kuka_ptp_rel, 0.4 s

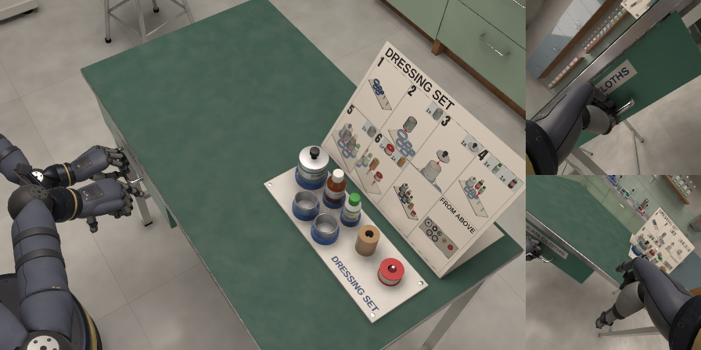R joints 66 68 -90 141 19 -74 84, 439 -217 903, 18 0 -98, 98 0 18, 72, tips 15 -12 123, 15 106 124, 7 43 74, -10 41 66, -21 39 60. L joints 33 19 -88 83 -47 -65 105, 538 14 703, 62 -4 -79, -78 7 -62, 0, tips 16 -40 123, 20 -54 125, 5 -56 125, -12 -57 121, -28 -53 109. Torso joints 683. Base. Camera 305 -891 1895, 35 46 -82, 79 -61 0

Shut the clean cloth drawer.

R: PTP_REL {A1 0.01, A2 -0.04, A3 0.01, A4 -0.15, A5 0.08, A6 0.10, A7 -0.06}
R: GRIP(71.4)
L: PTP_REL {A1 0.18, A2 -0.14, A3 0.15, A4 -0.47, A5 0.15, A6 0.39, A7 0.06}
L: SET_thumb({thumb_x -2.3, thumb_y 27.8, thumb_z 13.9})
L: SET_index({index_x 0.1, index_y -13.5, index_z 5.1})
L: SET_middle({middle_x 0.0, middle_y -2.4, middle_z 0.4})
L: SET_ring({ring_x -0.3, ring_y -4.3, ring_z 1.1})
L: SET_little({little_x -1.3, little_y -4.0, little_z 0.9})
